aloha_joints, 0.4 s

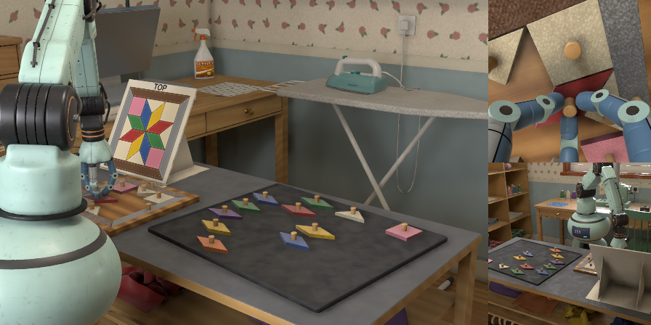R joints -44 50 94 -8 32 10, 369 378 814, 0 0 -100, 76 65 0, 14, tips 0 -14 146, 14 8 146, -13 7 146. Torso joints 303. Base. Camera -631 -1018 1413, 72 63 -30, 65 -76 -2
[-0.771, 0.870, 1.647, -0.145, 0.555, 0.180, 0.10, 0.000, -0.014, 0.146, 0.014, 0.008, 0.146, -0.013, 0.007, 0.146, 0.303, 0.000, 0.000, 0.000]

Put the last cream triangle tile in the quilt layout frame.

[-0.732, 0.800, 1.676, -0.131, 0.591, 0.126, 0.18, 0.000, -0.021, 0.146, 0.019, 0.010, 0.146, -0.018, 0.010, 0.146, 0.303, 0.000, 0.000, 0.000]
